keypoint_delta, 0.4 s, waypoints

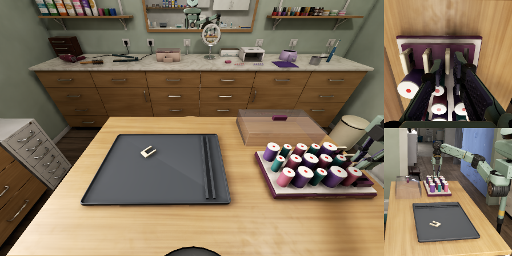R 536 379 305, -1 100 0, 1 0 -100, 18. Base. Camera 473, 0 63 78, 100 0 0

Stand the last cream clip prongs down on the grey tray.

R500454500 B500500500
